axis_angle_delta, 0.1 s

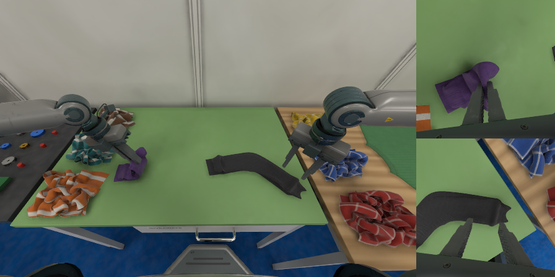R 406 -298 908, 0 0 -100, -70 -72 0, 56. L 470 282 865, 0 -32 -95, -3 -95 32, 8. Base. Head 0 48. Camera 133 0 1371, 67 0 -75, 0 -100 0

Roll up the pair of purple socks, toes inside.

right position: 0.0 0.0 0.0
left position: -0.1 1.5 -0.3; rotation: -0.94 0.01 0.35 8.6; gripper: 0.4
base: 0.0 0.0 0.0
